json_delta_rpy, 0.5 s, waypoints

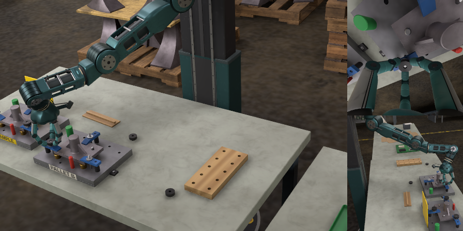R 551 -262 85, 1 -2 -100, 86 51 0, 25, tips 0 -21 151, 18 10 152, -18 11 152. Base. Camera 1515 1020 1080, -68 -51 -52, -56 82 -8

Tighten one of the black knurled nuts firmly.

{"arm": {"position": {"x": -0.8, "y": -0.2, "z": 1.0}, "rotation": {"roll": 0.0, "pitch": -1.4, "yaw": -7.6}, "grip": 0.07, "thumb": {"thumb_x": 0.0, "thumb_y": 20.3, "thumb_z": -10.4}, "index": {"index_x": -26.2, "index_y": -15.1, "index_z": -17.0}, "middle": {"middle_x": 27.0, "middle_y": -17.0, "middle_z": -18.0}}}
